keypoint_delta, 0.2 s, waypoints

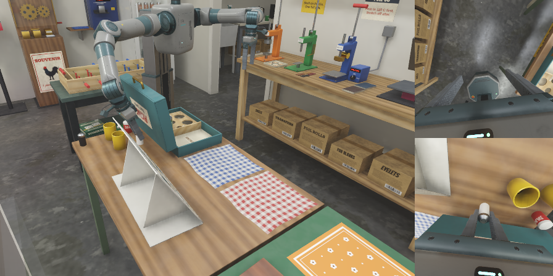R -305 638 1167, 28 94 21, -60 0 80, 31. L 251 434 1698, 0 100 0, -43 0 -90, 128. Base. Camera 1526, 1 48 88, 100 -2 0

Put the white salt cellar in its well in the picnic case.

R468447508483497535518496484 L500500500500500501500499501
